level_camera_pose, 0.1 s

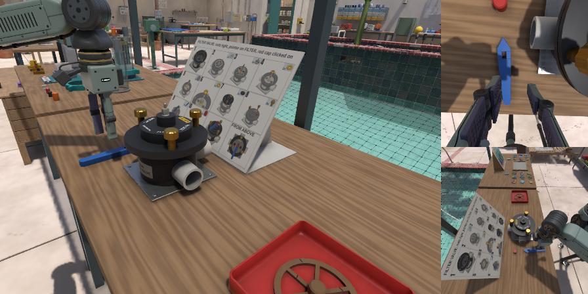R -257 245 568, 0 100 -1, 65 -1 -76, 40. Camera 331, 1 45 89, 100 -3 0
R436561392500600499565499424040

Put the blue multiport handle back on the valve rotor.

R434567396500600500567500426040
